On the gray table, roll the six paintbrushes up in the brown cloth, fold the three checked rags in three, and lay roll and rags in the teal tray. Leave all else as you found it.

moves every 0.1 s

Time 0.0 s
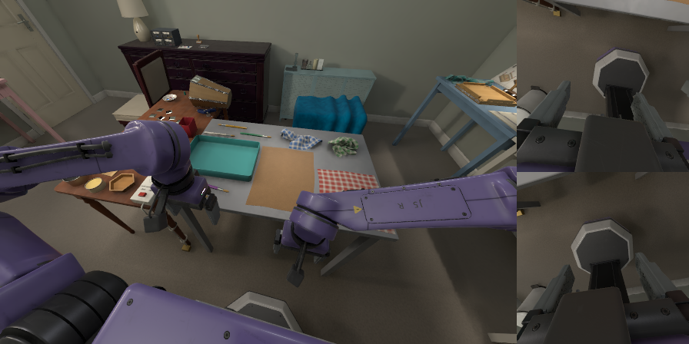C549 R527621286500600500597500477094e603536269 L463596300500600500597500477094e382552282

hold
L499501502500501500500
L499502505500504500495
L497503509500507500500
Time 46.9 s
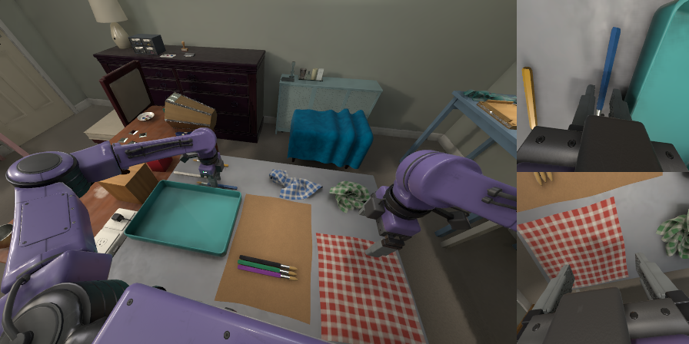C549 R571605294500600500523500597094e631551235 L457640360500600500482500402025e397566305

L501514500
L500511500
L500508499
hold
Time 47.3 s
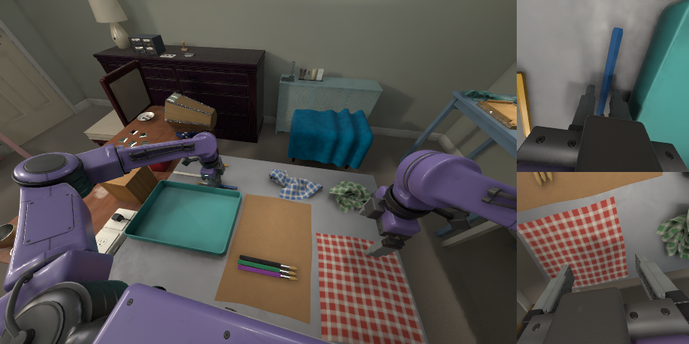C549 R571605294500600500523500597094e631551235 L457644360500600500482500402025e398567306

L500502500
hold
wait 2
L500500500500500500497
hold
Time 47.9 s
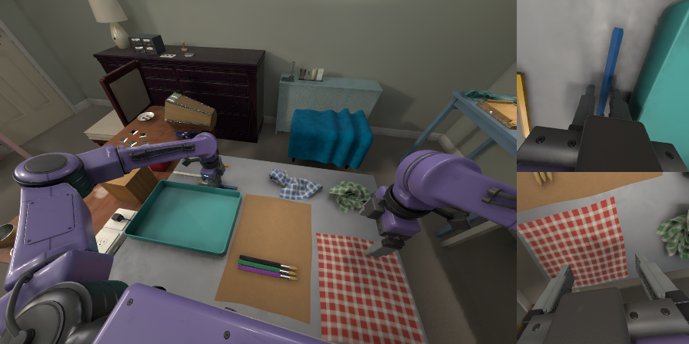C549 R571605294500600500523500597094e631551235 L457645360500600500482500402025e398567306

hold
L500500500500500500497
hold
L500500500500500500497
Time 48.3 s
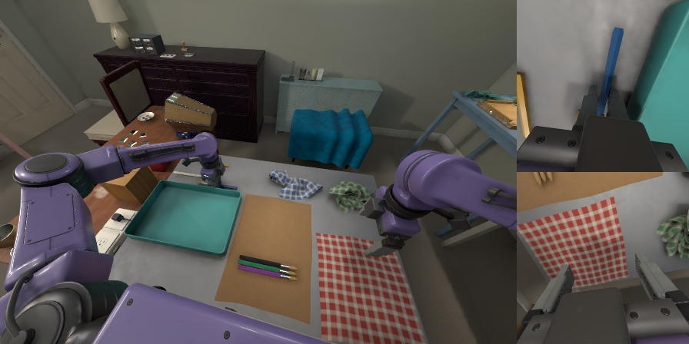C549 R571605294500600500523500597094e631551235 L457645360500600500482500402019e398567306

hold
L500500499500500500497
hold
L500499500500500500497
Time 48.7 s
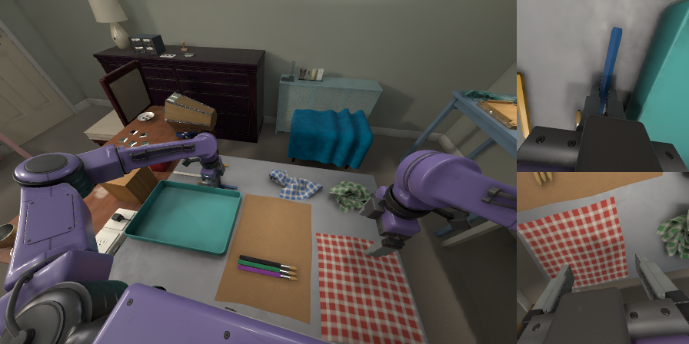C549 R571605294500600500523500597094e631551235 L457645360500600500482500402013e398567306

hold
L500499500500500500497
L500500500
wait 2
L500494500
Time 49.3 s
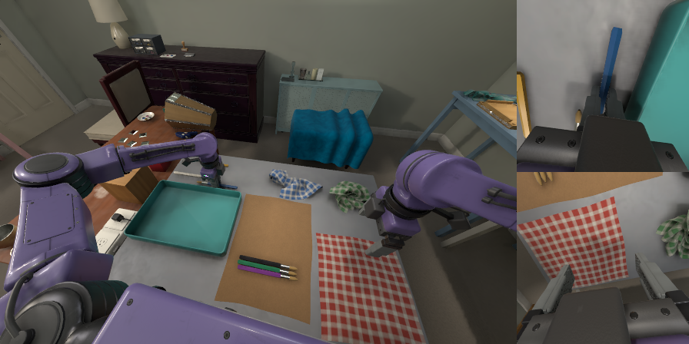C549 R571605294500600500523500597094e631551235 L457645360500600500482500402012e398567306

L500487500
L500478500
L500471499e496493496
L500462499
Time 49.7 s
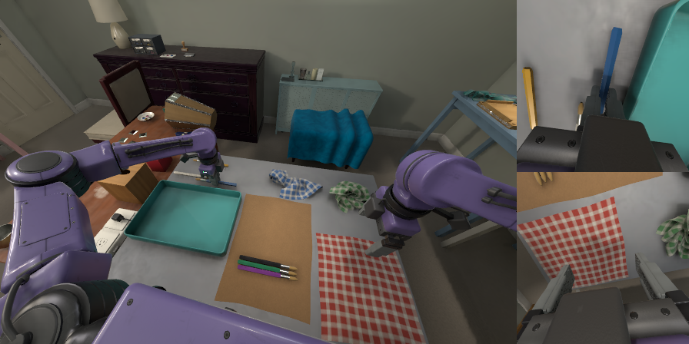C549 R571605294500600500523500597094e631551235 L457640360500600500482500402012e397565305

L501456497
L506456491
L512461481
L518474470
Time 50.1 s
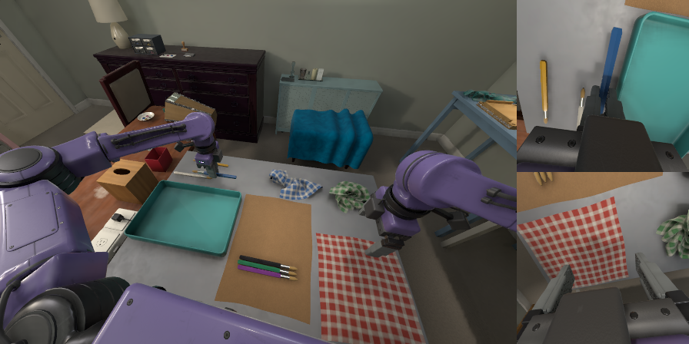C549 R571605294500600500523500597094e631551235 L459624358500600500482500402012e396560303

L523486463e497493496
L525496458e499496498
L527500457e501496500
L527501456e503497502
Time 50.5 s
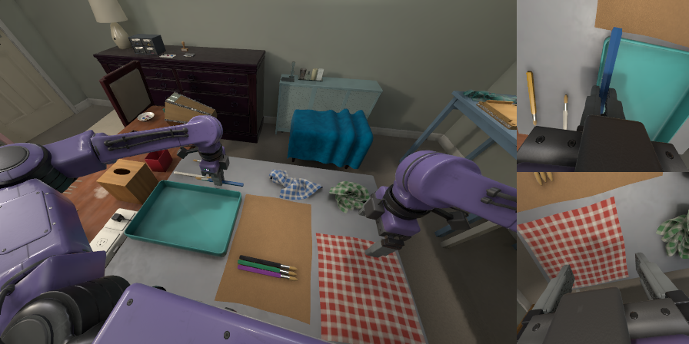C549 R571605294500600500523500597094e631551235 L468620344500600500482500402012e395558302

L527501456
L527502456
L526502457500500500500
L526502457
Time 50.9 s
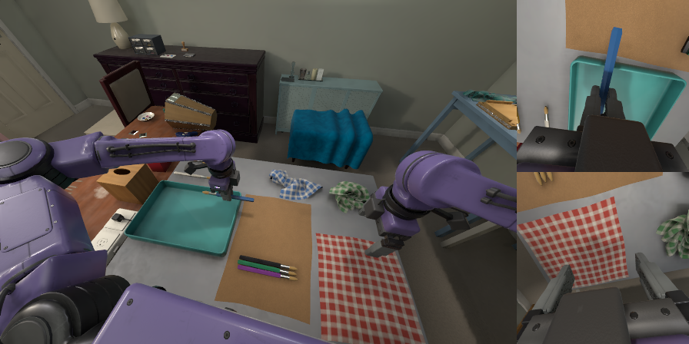C549 R571605294500600500523500597094e631551235 L476621331500600500482500402012e398556303

L526501457
L527501457
L527501456e522490512
L527501457e525491513
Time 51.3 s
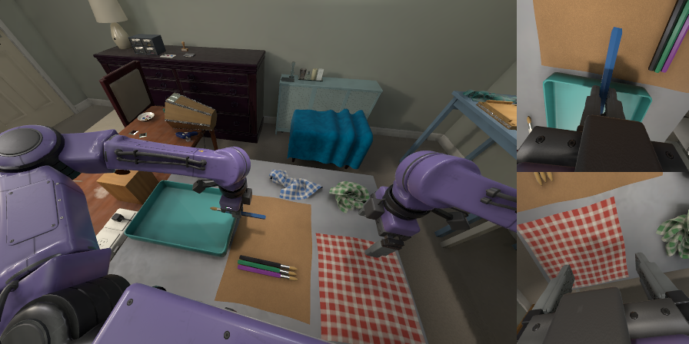C549 R571605294500600500523500597094e631551235 L487621314499600501482501402012e404552307

L526501457
L526501457
L526502457
L527502456
